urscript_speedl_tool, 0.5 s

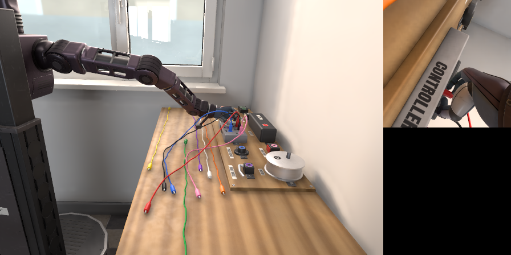R 211 362 1001, 75 32 -58, 62 -4 78, 11, tips 15 23 90, 14 56 91, 6 36 63, -8 34 54, -18 32 49. Base. Camera 420, 1 36 93, 100 -3 0

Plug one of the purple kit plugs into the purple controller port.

speedl(in_tool([0.011, 0.011, -0.135, 0.08, 0.31, 0.18]), a=5)
rq_move(218)
set_thumb([0.000, 0.000, 0.000])
set_index([0.000, 0.000, 0.000])
set_middle([0.000, 0.000, 0.000])
set_ring([0.000, 0.000, 0.003])
set_little([-0.001, 0.002, 0.004])
set_base([0.000, 0.000, 0.000])
